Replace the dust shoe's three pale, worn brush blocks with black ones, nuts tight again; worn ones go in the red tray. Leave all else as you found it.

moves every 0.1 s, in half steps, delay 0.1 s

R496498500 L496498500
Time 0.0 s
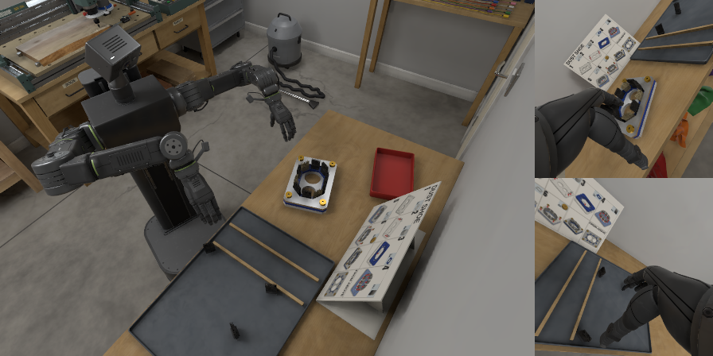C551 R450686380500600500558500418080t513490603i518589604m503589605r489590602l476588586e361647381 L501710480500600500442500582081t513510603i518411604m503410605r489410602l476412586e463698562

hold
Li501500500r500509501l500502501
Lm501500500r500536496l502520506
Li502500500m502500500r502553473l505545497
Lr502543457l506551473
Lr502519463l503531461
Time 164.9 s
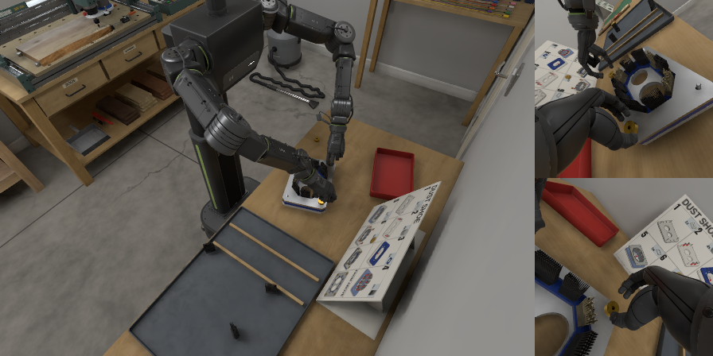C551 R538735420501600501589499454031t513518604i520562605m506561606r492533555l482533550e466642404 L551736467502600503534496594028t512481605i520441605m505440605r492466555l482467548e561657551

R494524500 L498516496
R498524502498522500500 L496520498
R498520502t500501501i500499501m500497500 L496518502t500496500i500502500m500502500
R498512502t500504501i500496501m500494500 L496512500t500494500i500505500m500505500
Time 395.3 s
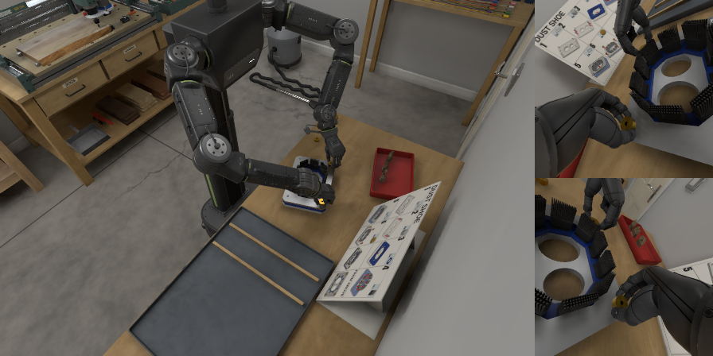C551 R537741420498600499596502526016t513525604i520553605m506554606r492534552l483533547e451661407 L551741466501600501469499595018t513475604i520444605m505445605r491466552l482466547e562647541

R500498502502608496500m499489496r500500498l500500498 L500498500500610502500t500487496m500506498r500500498l500500498
R500498500500616496500 L500498500500614502500t500485495i499507498r500500498
R502496498498620496500t504516495r500500498l500500498 L500496500498616502500r500499498l500500498e479460424
R500496498496620496500 L500496500500616500500t501485495r500499498l500499498e477492432
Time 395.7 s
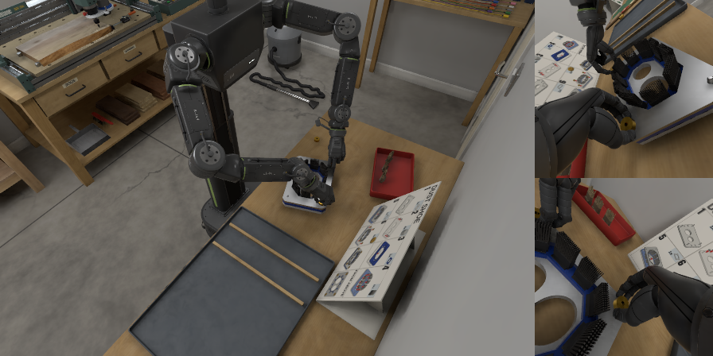C551 R538741421498600501595502470016t511525604i520552605m505555606r492534550l482533545e447670410 L551741466500600500527500596017t512476604i520446605m505446604r492466549l482466545e561638533

R500496498496612498500 L500496502502608500500e479516450
R500498500498588498500t504516495r500501498l500501499 L502498504504586500500
R500498500498560498500 L502498504504558500500t501484495r500499499l500499499e488526482
R498498500498534500500
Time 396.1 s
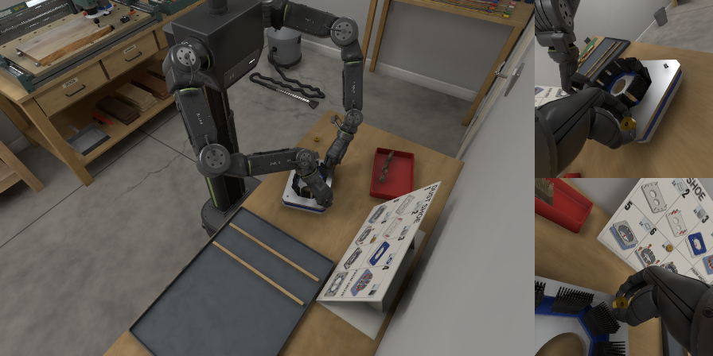C551 R538741420500600501569501427016t512524604i520552605m505554606r492534548l482534544e450678416 L552741466500600500570500572017t513475604i521445605m505446604r492465548l482465543e558640527

hold
hold
L498498502500502500500
Lt500487496i498508498
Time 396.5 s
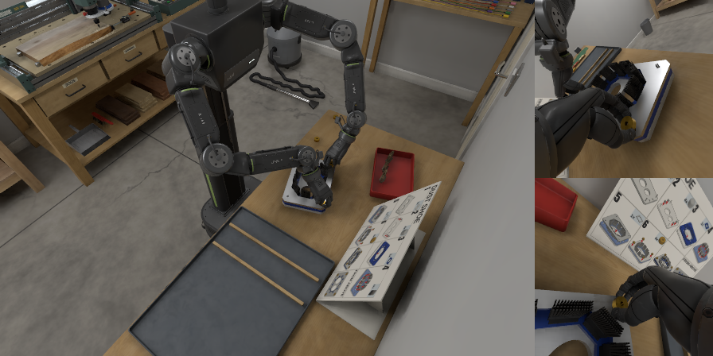C551 R538741420500600500563500423016t513524604i520552605m505554606r492534548l482534543e451678418 L552741466500600500574500567017t513474604i521444605m505445605r492464547l482465542e558642527

hold
Rt501510497i499496499m500494498r500501500l500501500 Lt500492498i499505499m500504499
Rt500502500i500499500m500499500r500501500l500501500 Lt500499500i500501500m500501500
R500494502500496500500t500499500i500501500m500501500r500499500l500499500 L500496502500498498500t500501500i500499500m500499500
R498490502500492500500t500499500i500501500m500501500r500499500l500499500 L500490504500492498500t500501500i500499500m500498500e506498512
R498482502500482500500t500499500i500502500m500502500 L500482504500484500500t500501500i500498500m500498500e510492520
R498476502500470500500t500498500i500503500m500503500 L498476502500470500500t500502500i500498500m500498500e515484530
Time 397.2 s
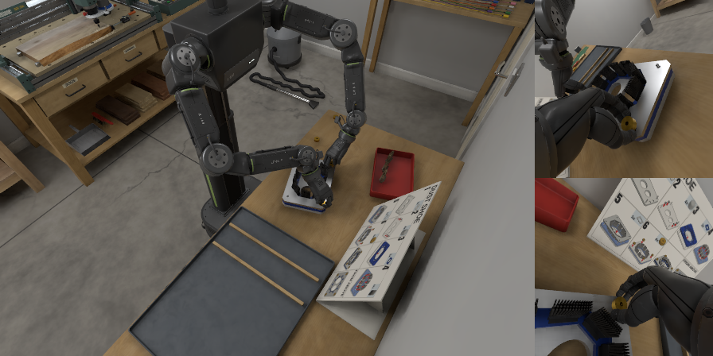C551 R538740420500600500566500425020t513521605i520554605m505556606r492534548l482534543e451678417 L552740466501600501572499570022t513476604i521442606m505443605r492464547l482465542e559641528

R498474502500450500500t500496499i500505500m500505499r500500502l500500501 L498472502500450500500e515470528
R496476502500420500500t500497500m500503499r500500503l500500503 L494476500500420500500t500502500
R494480500500394500500t500499500i500503500r500499503 L494480500498394500500t500502500m500499500r500501504l500501501
R492486502502376500500r500500505l501499504e481424446 L492486500498376500500t500502500r500501503l500502504
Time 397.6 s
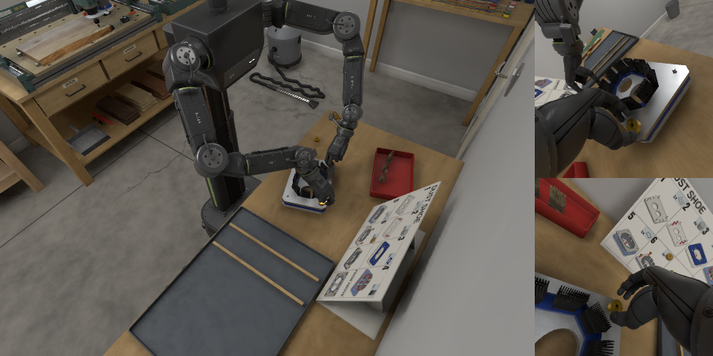C551 R538737420499600500588501453028t513518605i520559605m505560605r492534551l481534546e447672412 L552736465500600501543499590025t513479604i521440605m505442605r492465548l482465543e561635532

R492490500502370498500l501499503e501418452 L494490502498372500500t500502500i499500500m500499500r500502504l501503504e504486512
R496494498502376496500l501500503e521422464 L496496504500376498500r500501504l501501505e506518520
R500494492502386496500r500500502 L498502506500382498500e507554536
R504498492502388496500l500500501 L500508508502384498500r500500503e501590538
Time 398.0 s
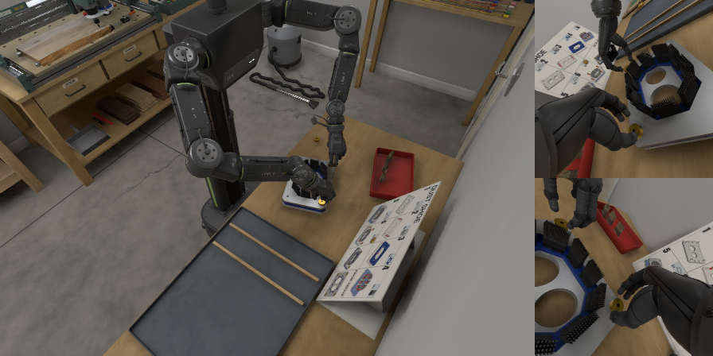C551 R536737421498600500598502518028t513519605i520559605m505560605r492534555l482533549e448661405 L551735465500600499478501598027t513480604i520440605m505441605r492466553l482467548e562636535

R504502494502386496500 L500512510502384500500l500500502e492596524
R504510502504402494500 L498518510502404500500
R502518506504434494500 L498524508502436500500
R500520506 L496526504
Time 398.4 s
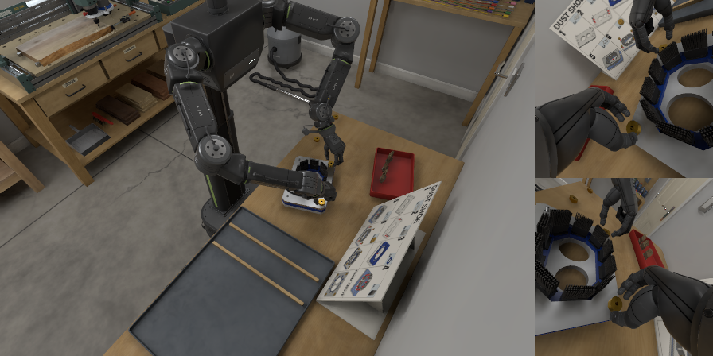C551 R537738420499600500576501565028t513519605i520559605m505560605r492534555l482533550e454664409 L551738466500600500432500573027t513480604i520440605m505441605r492466555l482467550e561648538

R498520504t500501500m500499500 L498522502500488498500i500501500
R498512504t500506500i500496500m500495500 L498514502t500496500i500506500m500505500
L498508502
R498502502t500505500i500496500m500495500 Li500506500m500505500
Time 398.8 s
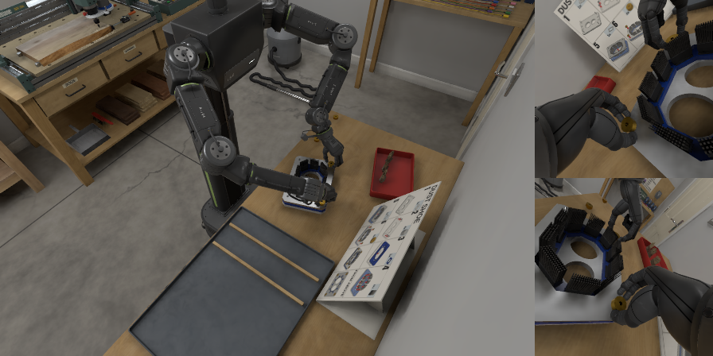C551 R537741420500600500573500569021t513522605i520556605m505556605r492534555l482533550e455666411 L551741466501600501428500569021t513478604i520444606m505444605r492466555l482467550e560652537

Rt500499500i500496500m500495500 Lt499497501i500500499m500499500
R498500502500508500500i500496501m501500500 L498500502500508500500t499500500i500503499m500501500
R498500502500522500500i500495500 L498500502500522500500t500496499i499505499m500503499l500500499
R498500500500546500500t500503499i500499499m500498499 L500500502500546500500t501492497i499508498m500506498r500500498l500500498e508492522
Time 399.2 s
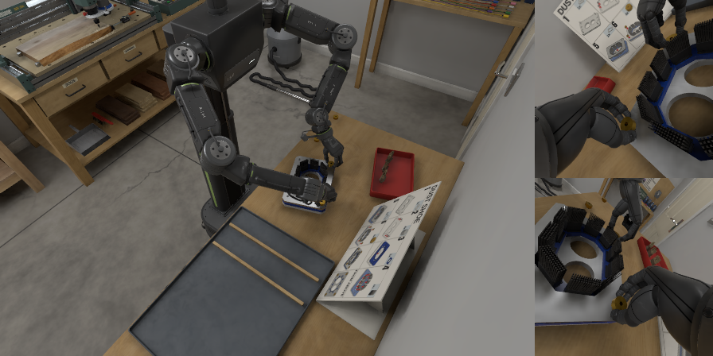C551 R537741420500600500575500566020t513521605i520553606m506555606r492534555l482533550e455666410 L551741466501600500430500572020t513477604i520444606m505444605r492466555l482467550e560651538

R498500500498572500500t500508498i499498498m500495498r500500499 L500500502500570502500t501490497i499508498m500506498l501500498
R498498500500588500500t501512497i499496498m499493498r500500497l500500498 L500500502500588502500r500500497l501500498e513480530
R498498504500596500500t501512497i498493498m499492497l501500498e476486484 L500498502500596502500l501500498
R498498504502598498500l501500498 L498498502500600500500r500500498
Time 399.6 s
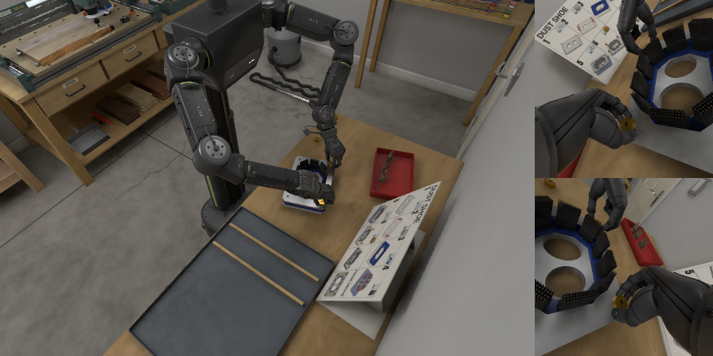C551 R537741420498600499595502531017t513524604i520553605m505555605r492534553l482533548e451661407 L551741466500600501464499593017t513475604i520445605m505445605r492466552l483467547e562648542

R500498504502600496500r500500498l501500498 L500498502500604500500r500500498l500500498
R500496502500606496500r500500498l500500498 L500498502500606500500
R500496500498608496500r500500498l500500498 L500496502498606500500r500500498l500500498
R500496500498610496500r500500498l500500498 L500496502500606502500e479474428
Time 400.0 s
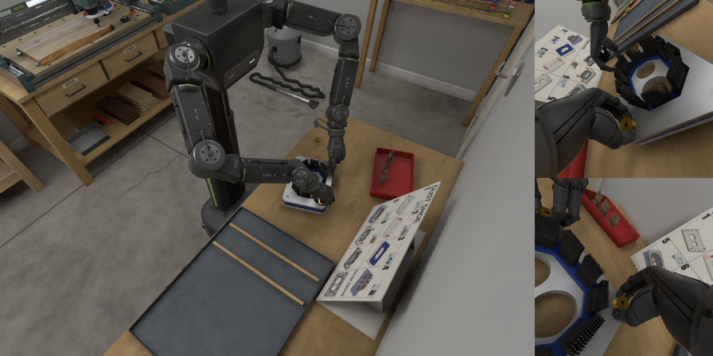C551 R537741420498600501598502479017t511524604i519553605m505555605r492534551l483533546e447669409 L551741466501600500518500598018t513476604i520447605m505446605r492467550l482467545e562639534

R500496500498610496500 L500496502500608502500
R500496500498600498500r499500498l500501498e533544545 L500498504504598500500t500489497i499505499m500503499r500499498l500499499e481520460
R500496500498580498500e537526535 L502498506504578500500
R500496502498554500500 L502498506504552498500e492528492
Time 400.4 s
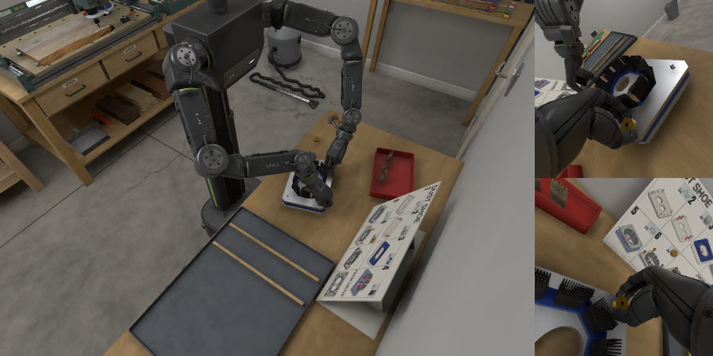C551 R538741420500600501573501432017t512523604i519552605m505554605r492533549l482534544e449677415 L551741465500600500566500576018t514477604i520446605m505446605r492466548l482466544e559640527

R500496502498532500500i500495499r500501499l500501499
Rt502510498i500496499m500493498
R498496502498506500500t502508498i500497499m500494498r500501499 L500498504500504500500t498491497m500505498r499499499l500499499
Rr500501500
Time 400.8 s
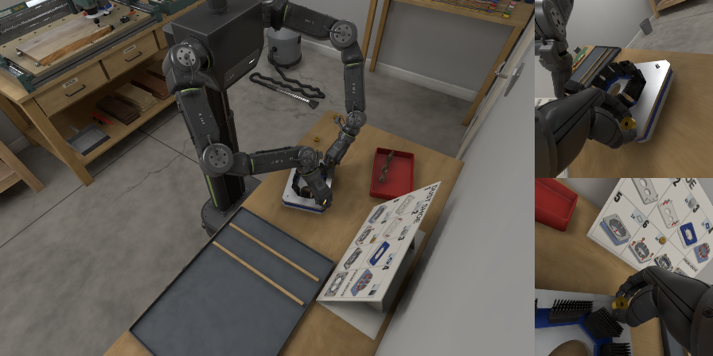C551 R538741420500600501563500423017t511523604i520552605m505554606r492534548l482535543e451678417 L552741466500600501574499567017t515475604i520445606m505445605r492465548l482466543e558642527

Ri499498499
Rt503510497i499497499r500501500
Rt503512497i499496499m500493497r500501499
Rm500492497 Le504522518
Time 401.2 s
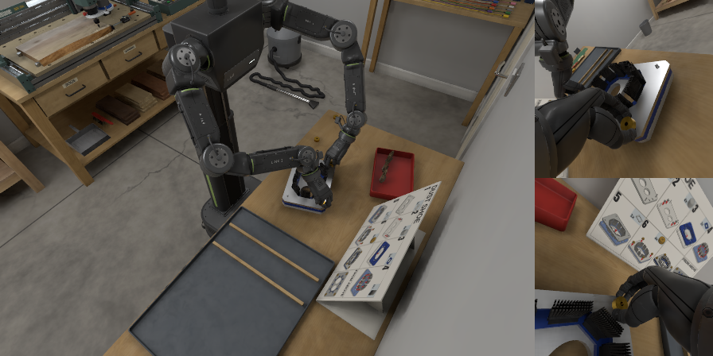C551 R538741420500600500563500423017t512523604i520552605m505554606r492535547l482535543e451678417 L552741466500600501574500567017t514475604i520445606m505445605r491465547l482465543e558642527

Ri499495499 Le507534532
Rt502512497 Le507546544
Lt497491498i499507498r500499500e505554546
L498498502e501558546
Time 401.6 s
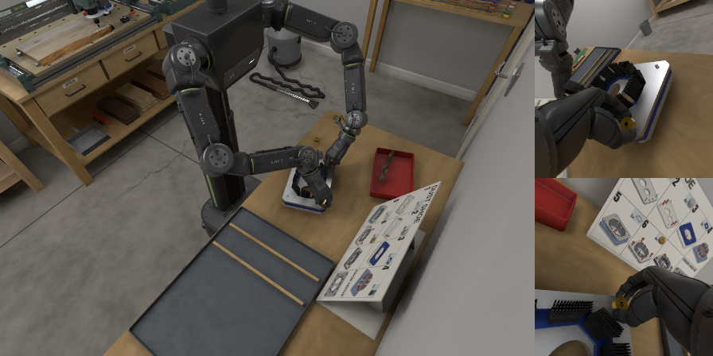C551 R538741420500600500563500423017t512523604i520552605m505554606r492536547l482535543e451677417 L552741466500600501574500567017t514475604i520446606m504445605r491465547l482465543e560647533

Rt502509498i500498499m500494498 Le497564544
Le491568544
Le485572542
Ri499497499 Le479574536
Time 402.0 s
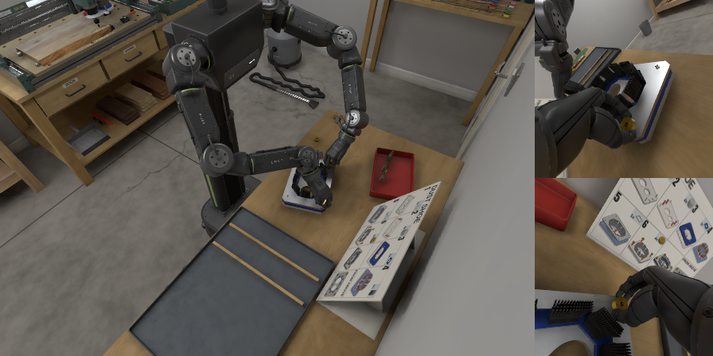C551 R538741420500600500563500423017t512523604i520552605m505554606r492536547l482535543e451678417 L551741466500600501574500567017t513476604i520446606m504446605r491464547l482465543e559657540

L500500504e479564528
Rt503510498i499496499m500493497 Le482544516
Rt502509498i499497499
Rt502508498
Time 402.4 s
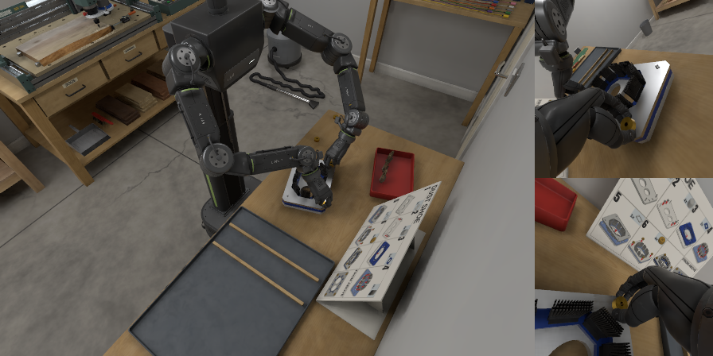C551 R538741420500600500563500423017t512523604i520552605m505554606r492536547l482535543e451678417 L551741466500600501574500567017t513475604i520446606m504445605r491464547l482465543e556665544

hold
Ri500497499 L500498502
hold
Rt502511497i500496499 Lt499488496i498508497m501507497
Rt503516495i499494498m499490495r500500501 Lt500481493i498512496m500511496e506482488
Rt503518495i498493498m499489495 Lt500479491i498513495m500512495e514462478
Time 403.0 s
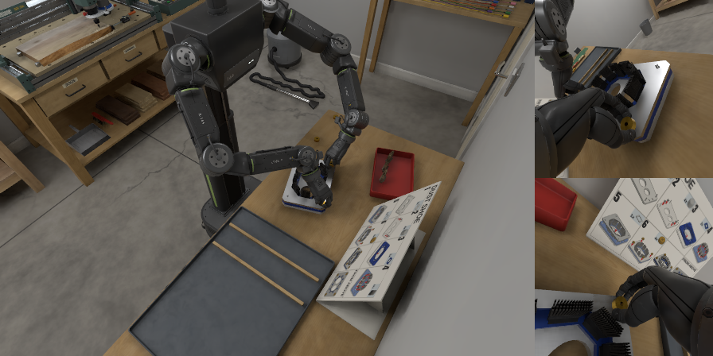C551 R538741420500600500563500423017t512523604i520552605m505554606r492536547l482535543e451678417 L552741466500600501574500567017t513475604i520446605m505445605r491464547l482465543e556665544

Rr500501500 Le517448470
Rt503519494i499492498m500488495 Lt500479492e515444466
Rt504521493i499491497m500487494 Le511444462
Rt503519494i499492498m500488495l500501500 Li497512496e507446462
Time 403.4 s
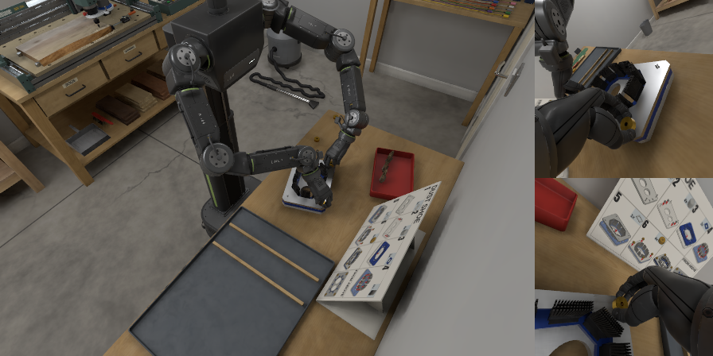C551 R538741420500600500563500423016t512524604i520551605m505554605r492536547l482535543e451678417 L551741466500600500574500567016t513475604i521447605m505446605r491464547l482465543e559657540

Rt502511497i499496498m500493497 Lt500488496i498507498m500506498e503454466
Rt500501500i499500500m500499500l500499500 L500498504t500499500i500501500m500501500
R500494502500496500500t500499500i500501500m499501500l500499500 L500496504500496498500t500501500i501499500m500499500
R500488502500492500500t500499500i500501500m499501500 L500490504500492500500t500501500i500499500m500499500
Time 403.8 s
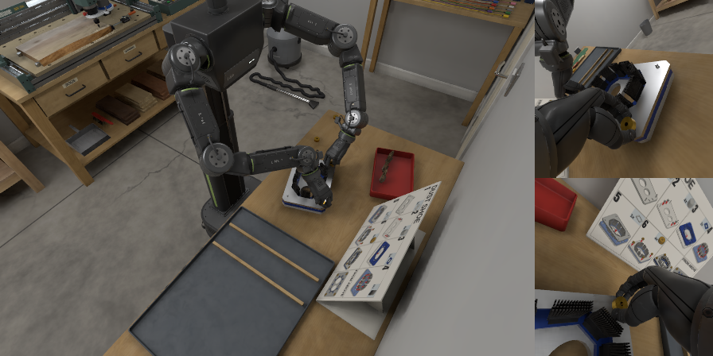C551 R538741420500600500564500423019t512522605i520553605m505555606r492537547l482534543e451677417 L552741466500600500574500567019t513476604i521445606m504445605r491464547l482465543e560651536

R498482502500482500500t500498500i500502500m500502500 L500482504500482500500t500502500i500498500m500498500
R498476502500468500500t500498500i500503500m500503500 L500474502500468500500t500503500m500498500
R496474502500446500500t500496500i500506500m500505500r500500501l501499502 L498474502500444500500t500503500i500497499m500497499
R494478502500418500500t500497500i500506500r500497503l500499503e469456457 L494476498500412500500
